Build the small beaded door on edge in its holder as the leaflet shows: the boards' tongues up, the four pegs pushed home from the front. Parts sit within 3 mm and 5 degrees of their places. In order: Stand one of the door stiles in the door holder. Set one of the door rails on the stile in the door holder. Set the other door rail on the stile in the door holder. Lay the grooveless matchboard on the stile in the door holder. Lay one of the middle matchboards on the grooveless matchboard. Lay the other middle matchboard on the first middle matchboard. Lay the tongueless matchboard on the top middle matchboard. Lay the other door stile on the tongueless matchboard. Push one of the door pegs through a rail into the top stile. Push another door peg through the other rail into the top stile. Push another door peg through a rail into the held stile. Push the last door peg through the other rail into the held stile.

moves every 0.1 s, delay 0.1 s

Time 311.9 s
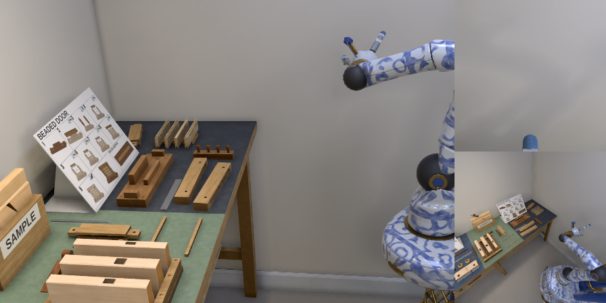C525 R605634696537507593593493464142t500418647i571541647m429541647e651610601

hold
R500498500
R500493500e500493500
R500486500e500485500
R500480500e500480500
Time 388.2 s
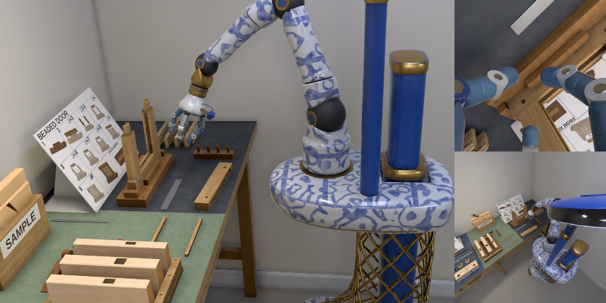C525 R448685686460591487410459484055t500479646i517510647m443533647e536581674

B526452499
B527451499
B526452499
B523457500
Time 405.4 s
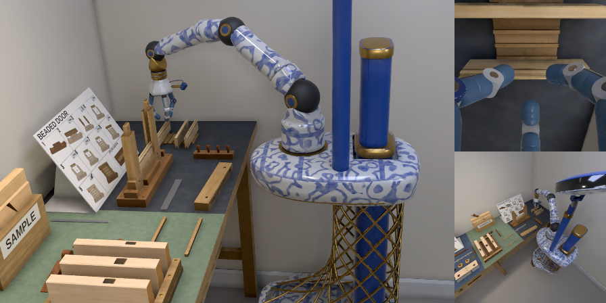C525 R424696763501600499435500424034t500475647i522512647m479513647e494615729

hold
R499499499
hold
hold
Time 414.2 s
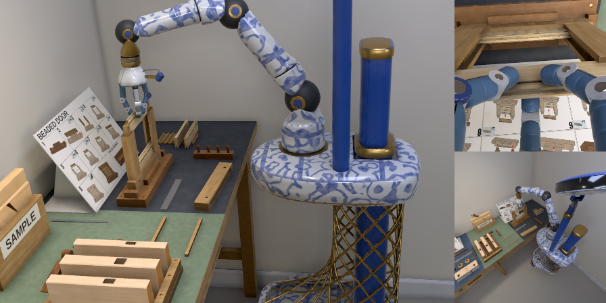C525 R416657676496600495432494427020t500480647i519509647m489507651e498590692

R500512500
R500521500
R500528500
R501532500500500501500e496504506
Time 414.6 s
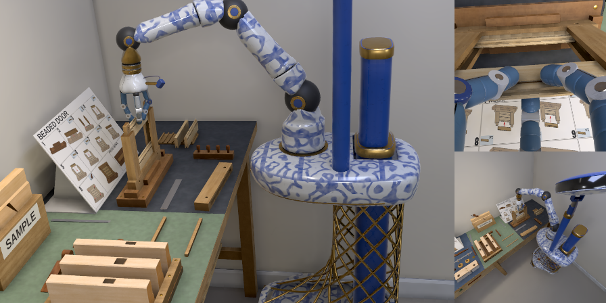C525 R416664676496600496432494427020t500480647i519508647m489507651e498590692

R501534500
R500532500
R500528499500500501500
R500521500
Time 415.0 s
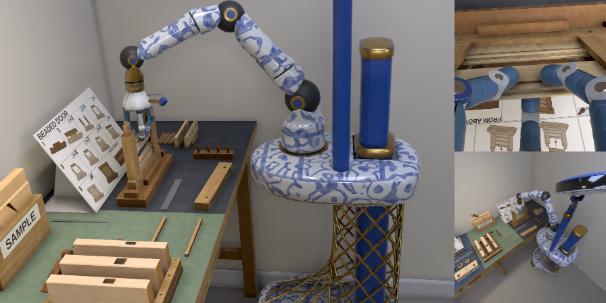C525 R416680676495600496432494427020t500479647i519508647m489507651e494593695

R501514500
R501509500
R500504500
R500501500
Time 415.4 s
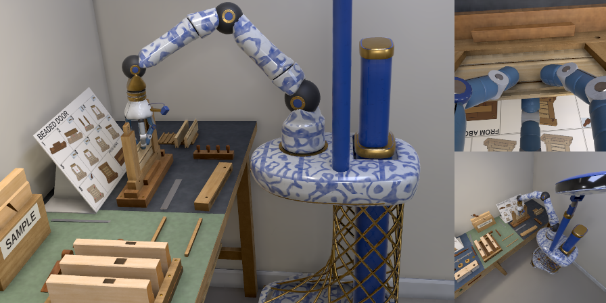C525 R416685676495600496432493427020t500480647i519508647m489507651e494594695

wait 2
Ri499501500m504498499
Rt500500499i499500500m500499500
Rt500499500i501501500m499500500
Rt500498500i502501500m499501499
Rt500497500i503502500m498501499
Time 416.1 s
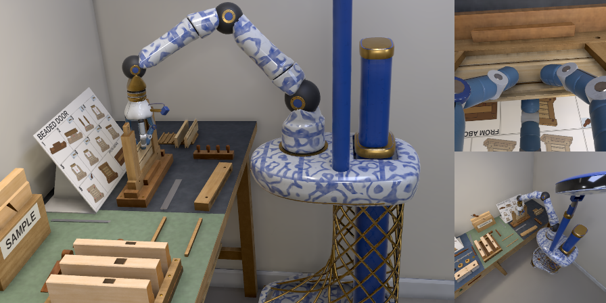C525 R416685676495600496432493427023t500479647i519509647m487508651e494594695

Rt500496500i503502500m498502499
Rt500493500i506504500m493504498
R500500500t500496500i503503500m491505498
Rt500499500i500502500m492504498
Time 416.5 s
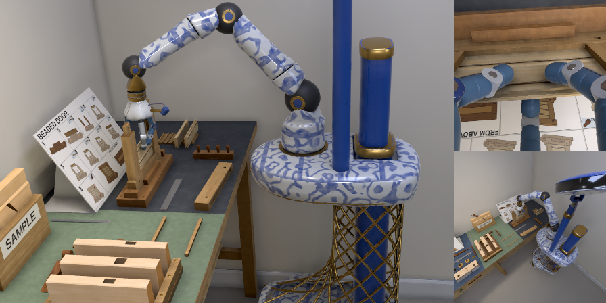C525 R416685676495600496432493427035t500472647i524512647m482511648e494594695

Rt500503500i497500500m496502499
Rm499500499
hold
R500497500
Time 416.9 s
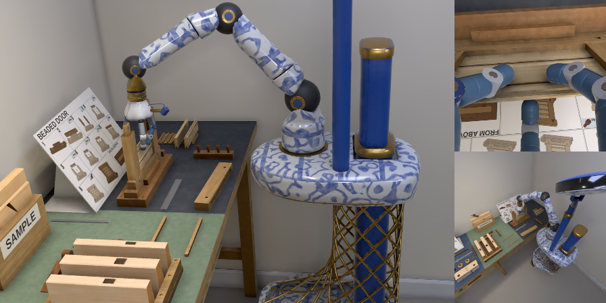C525 R416685676495600496432493427035t500475647i522512647m478512647e494594695

R500492500
R503483501
R507472502
R515463507
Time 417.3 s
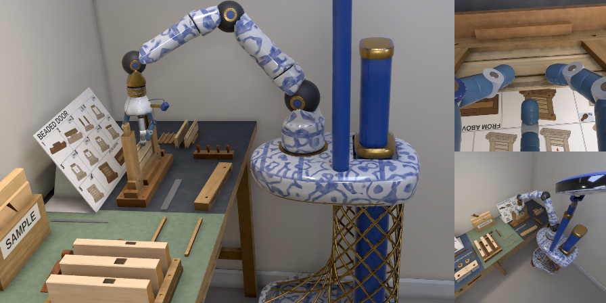C525 R417679676494600496432493427034t500475647i522512647m478512647e495593695

R525460514501499499500
R532463524
R535472535501499498500
R536482545
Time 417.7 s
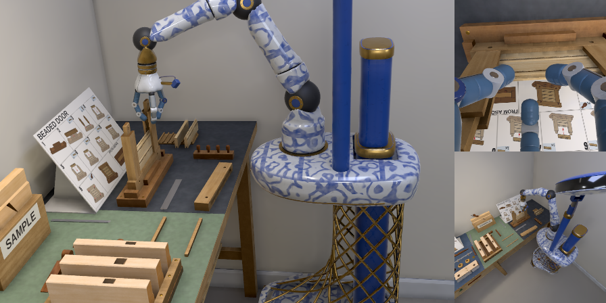C525 R430662686495600497432494426034t500475647i522512647m478512647e512582694

R534493550
R531502554501499498500
R528509556
R524514556501499498500
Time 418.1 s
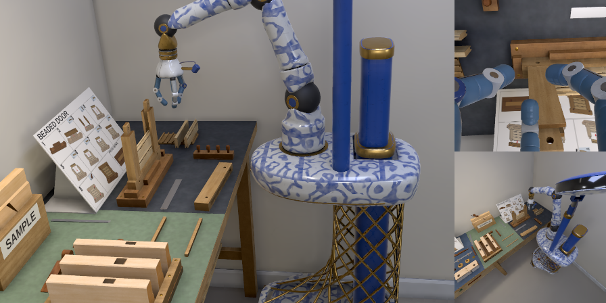C525 R443661706496600498433496426034t500475647i522512647m478512647e522578695

R522519556
R518523555
R515526554501499499500e496509527
R510530554
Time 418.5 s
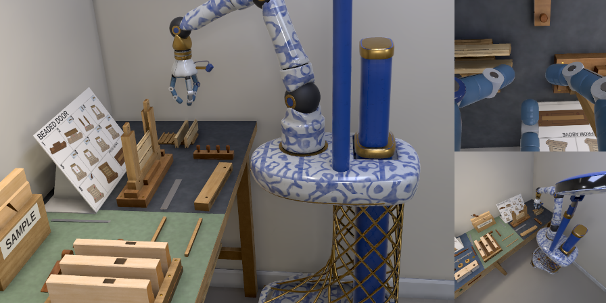C525 R454672733498600498434497425034t500475647i522512647m478512647e524580704

R505534552502499499500
R498537546
R491539539
R488535528
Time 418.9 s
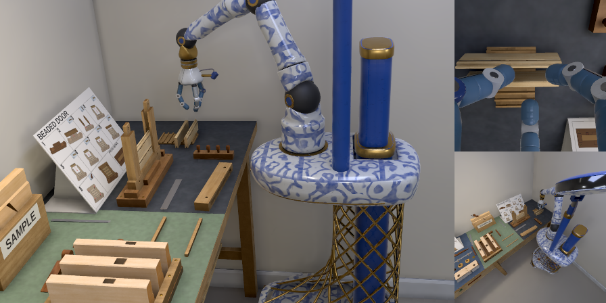C525 R454688754500600499435499424034t500475647i522512647m478512647e518589719

R487525516502500500500
R490514507
R495506503501500500500
hold
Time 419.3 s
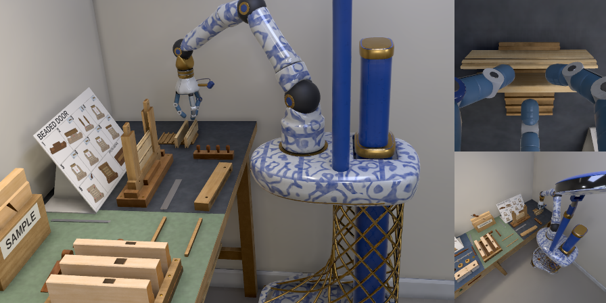C525 R451695759500600500435500424034t500475647i522512647m478512647e513595724

hold
hold
R500504499t500503500i498499500m502499500
R500509499t500507498i491495497m509495497
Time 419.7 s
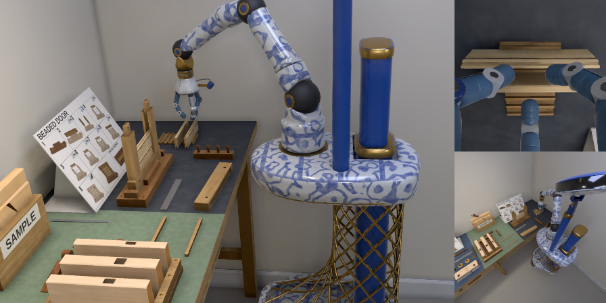C525 R450695759500600500435500424034t500475647i521512647m478512647e513595724

R500515499t500502500i497499500m503499500
R500519499t500504499i495497498m505498498
R500519500t500509496i489494494m511494494
R500518500t500501500i498499500m502499500
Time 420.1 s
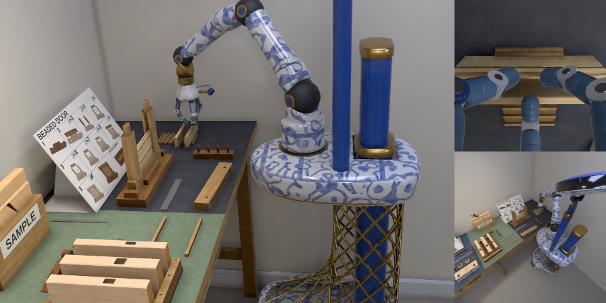C525 R450703758500600500435500424021t500481646i515509645m484509645e511597725

R500515500t500503499i495497498m505497498
R500512500t500495503i507504504m493504504
R500509500
R501507499i506505503m493504504
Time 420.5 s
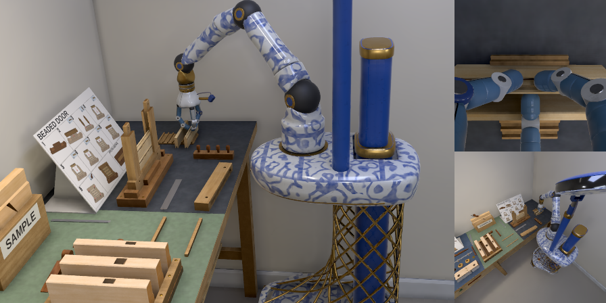C525 R450709758500600500435500424020t500481646i515508646m485509646e509600727

hold
R500500500i501501500m499500500
hold
Ri500499500
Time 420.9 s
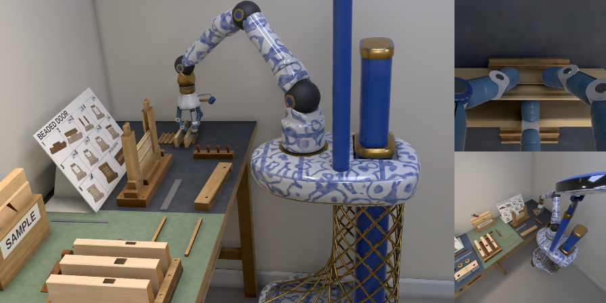C525 R450710758500600500435500424024t500480647i517511647m483510647e509600728

Rm506496501
hold
Rm506497501
Rm508496499
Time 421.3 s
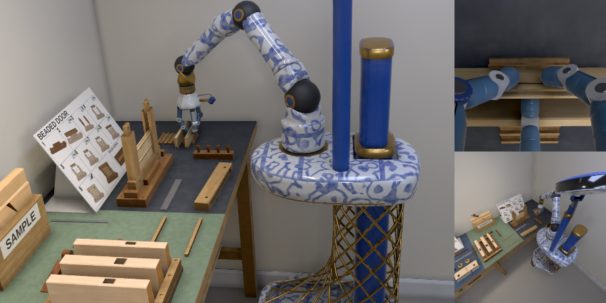C525 R450710758500600500435500424022t500480647i518510647m486508648e509600728

Rm508496499
Rm510495497
hold
Rt500501499i498501499
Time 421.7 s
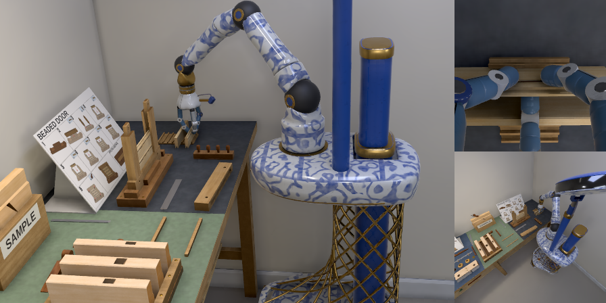C525 R450710758500600500435500424021t500479647i518509647m488507650e509600727

hold
Rt500502499
hold
hold
R500497500
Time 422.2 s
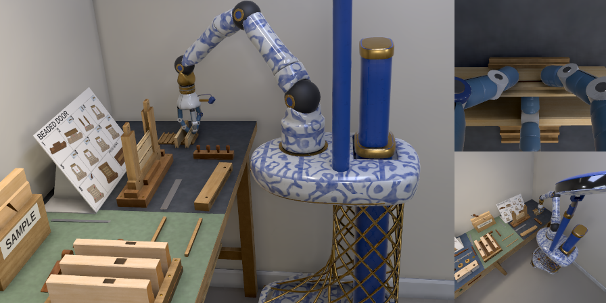C525 R450710758500600500435500424021t500479647i518509647m488507650e509600728

R501491500
R502480499
R504470496
R509463489
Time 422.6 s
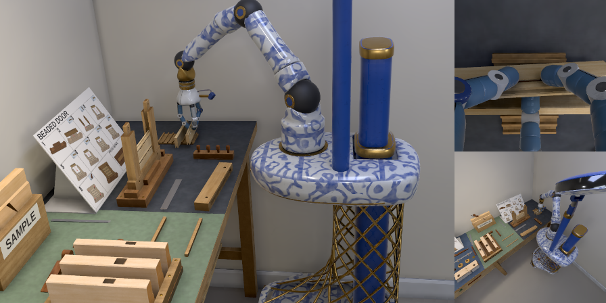C525 R451704758500600500435500424021t500480647i519509647m489507650e510598726

R513460481
R512460470499500500500
R508462462
R501464457
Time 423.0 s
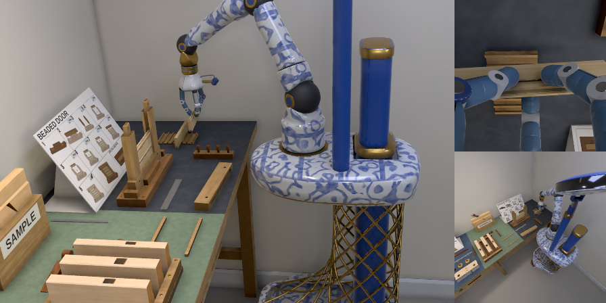C525 R456685745499600500435499424021t500480647i519509647m489507650e520585713

R495465454499501499500
R491466453
R488467454498501500500
R485468453
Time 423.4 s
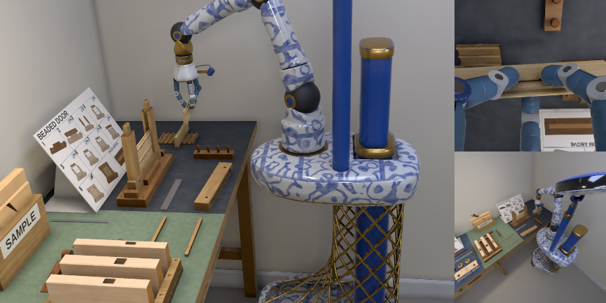C525 R452670725499600499434499425021t500480647i519509647m489507650e524579700

R483469453
R481470454
R479471453499501500500
R477473454
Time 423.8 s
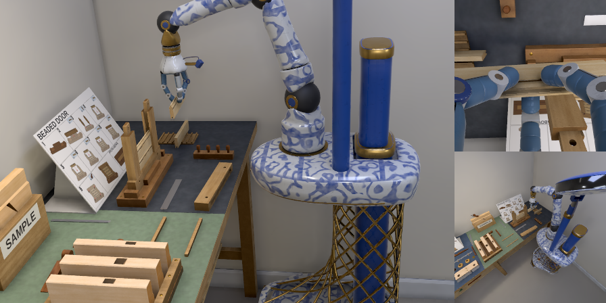C525 R443656705499600499433498426021t500480647i519509647m489507650e522578694

R475474455498500500500
R471476457e475510501
R468480459499501500500
R465486464
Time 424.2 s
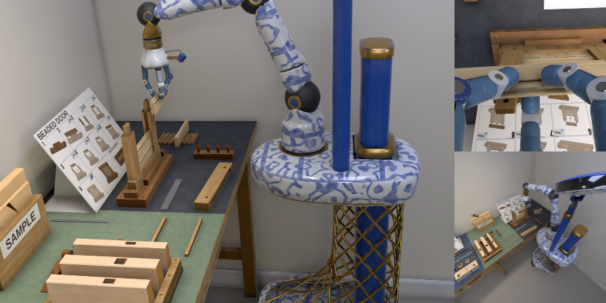C525 R430646686499600497432497426021t500480647i519509647m489507650e511582693

R464492470
R469498481499500501500
R478502491
R489502497
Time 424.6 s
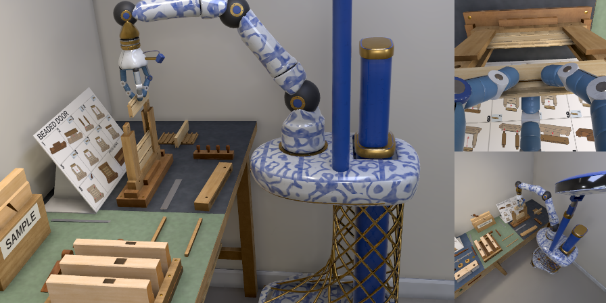C525 R418644677499600496432497427021t500480647i519509647m489507650e499589692

hold
hold
hold
hold
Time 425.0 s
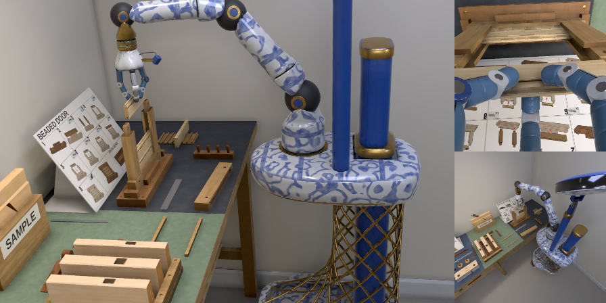C525 R416644677499600496432496427021t500480647i519509647m489507650e497591691

R500501500500500501500
R501504499500501503500
R501507499500501503500
R502508500500500502500
R501511500
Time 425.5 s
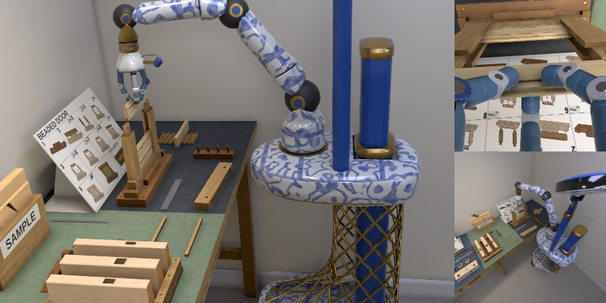C525 R416646676496600496432494427021t500480647i519509647m489507650e499589692

R502513500500500501500
R502512499
R502509499
R500507500
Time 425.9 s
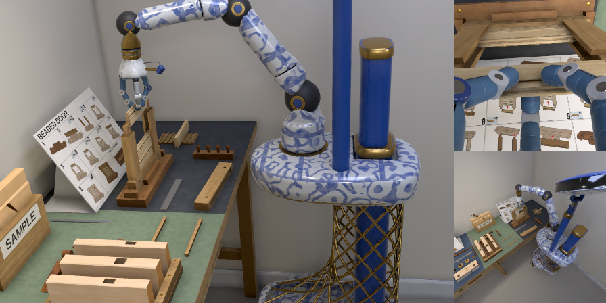C525 R417651676494600497432494427021t500480647i519509647m489507650e500588692

R498506501
R496506501
R496506500
R499505500
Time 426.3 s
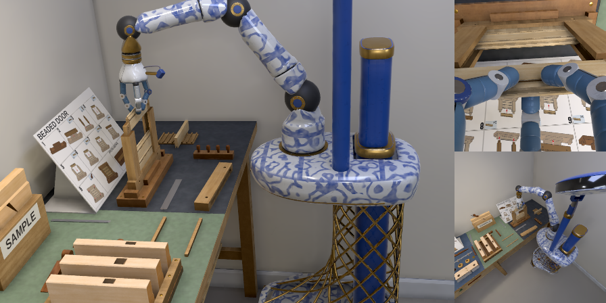C525 R416655676494600497432494427021t500480647i519509647m489507650e499589692

R502504500
R502502500
hold
hold
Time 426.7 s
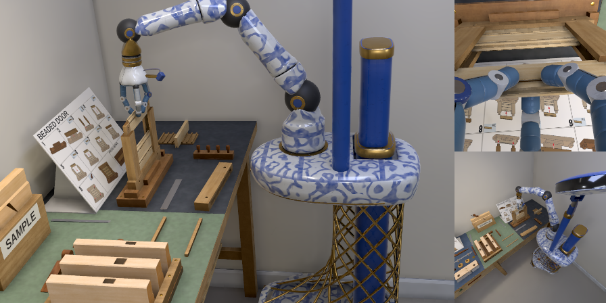C525 R416657676494600497432494427021t500480647i519509647m489507650e499589693

hold
hold
R500505500
R500511500
R500519500
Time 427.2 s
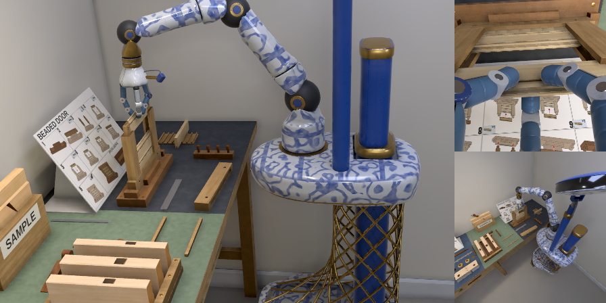C525 R416658676494600497432494427021t500480647i519509647m489507650e499589693

R500525500
R500526500
R500523500
R501517500
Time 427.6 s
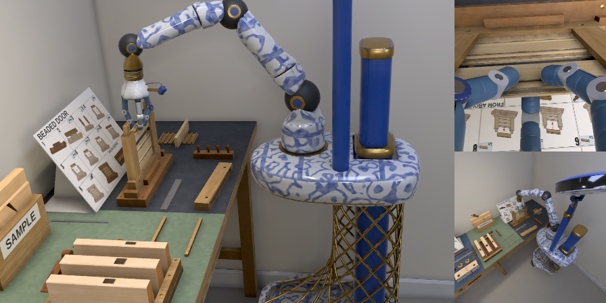C525 R416670676494600497432494427021t500480647i519509647m489507650e497591694

R500511500
R500507500
R500503500
R500501500
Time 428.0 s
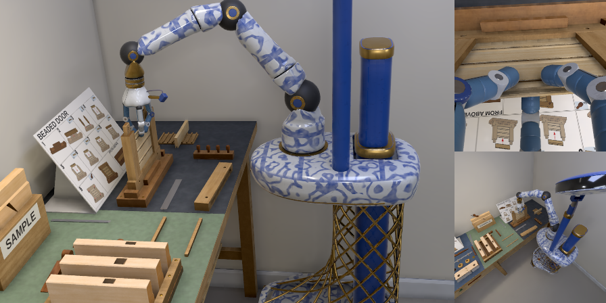C525 R416674676494600497432494427020t500480647i519509647m489507650e497591694

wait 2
Ri498501500m506497498
Rt500501500i499500500m502499499
Rt500499500i501500500m499500500
Rt500498500i501501500m499501500
Rt500497500i502502500m499501500
Rt500497500i503502500m498501499
Rt500495500i505504500m495503499
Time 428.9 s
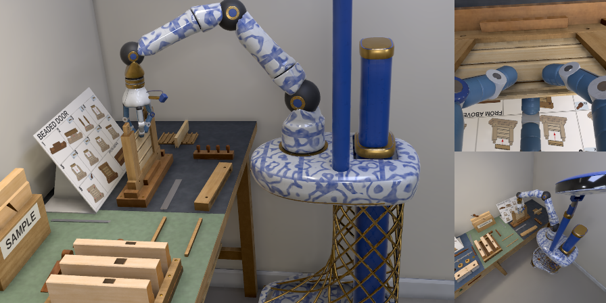C525 R416674676494600497432494427025t500477647i520510647m487508650e496591694

Rm492504498
Rt500498500i502503500m491504498
Rt500501500i499501500m494503498
Rt500502500i497499500m498501499
